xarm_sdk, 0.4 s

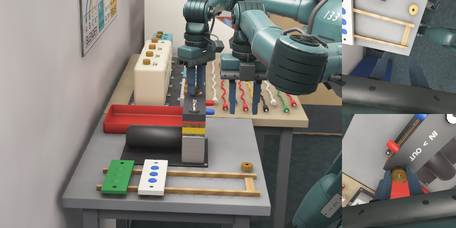R 426 -107 163, 0 1 -100, 60 80 0, 29. L 318 157 202, 0 0 -100, -100 0 0, 39. Base. Camera 432 1359 626, 4 -94 -35, -100 -5 1
right.set_servo_cartesian([426.0, -106.5, 162.6, 179.9, -0.4, 142.8])
right.set_gripper_position(222)
left.set_servo_cartesian([318.0, 157.0, 201.8, 179.8, -0.2, -90.0])
left.set_gripper_position(301)
base.move(0.0, 0.0, 0.0)

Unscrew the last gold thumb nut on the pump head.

right.set_servo_cartesian([426.8, -108.2, 162.7, 179.9, 0.2, 194.4])
right.set_gripper_position(0)
left.set_servo_cartesian([318.1, 156.7, 202.1, 179.7, -0.2, -89.8])
base.move(-0.2, 0.1, 0.0)
